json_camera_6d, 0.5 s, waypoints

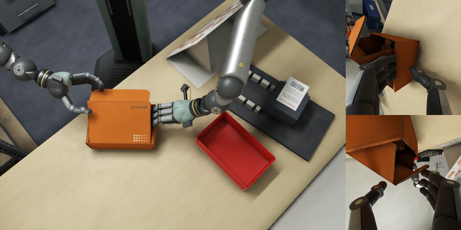R -264 -56 942, 91 38 13, 32 -89 33, 75, tips 0 -47 145, 23 46 147, 0 46 147, -23 45 147. L -42 16 1005, -76 24 60, 65 26 71, 28, tips 0 22 145, 23 -23 147, 0 -23 147, -23 -22 146. Base. Camera 1838, -1 -35 -94
{"right": {"position": [-0.264, -0.056, 0.942], "rotation": [-0.247, 0.261, 0.933, 0.324, -0.885, 0.333], "gripper": 0.075, "thumb": [0.000, -0.047, 0.145], "index": [0.023, 0.046, 0.147], "middle": [0.000, 0.046, 0.147], "ring": [-0.023, 0.045, 0.147]}, "left": {"position": [-0.042, 0.016, 1.005], "rotation": [-0.018, -0.935, 0.355, 0.649, 0.259, 0.715], "gripper": 0.028, "thumb": [0.000, 0.022, 0.145], "index": [0.023, -0.023, 0.147], "middle": [0.000, -0.023, 0.147], "ring": [-0.023, -0.022, 0.146]}, "base": [0.000, 0.000, 0.000]}

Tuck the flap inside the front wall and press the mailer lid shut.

{"right": {"position": [-0.263, -0.043, 0.944], "rotation": [-0.262, 0.414, 0.872, 0.386, -0.783, 0.488], "gripper": 0.039, "thumb": [0.000, -0.029, 0.143], "index": [0.023, 0.037, 0.146], "middle": [0.000, 0.034, 0.146], "ring": [-0.023, 0.034, 0.146]}, "left": {"position": [-0.042, 0.018, 1.012], "rotation": [-0.020, -0.934, 0.356, 0.655, 0.256, 0.711], "gripper": 0.025, "thumb": [0.000, 0.023, 0.145], "index": [0.023, -0.019, 0.146], "middle": [0.000, -0.020, 0.146], "ring": [-0.023, -0.021, 0.146]}, "base": [0.000, 0.000, 0.000]}
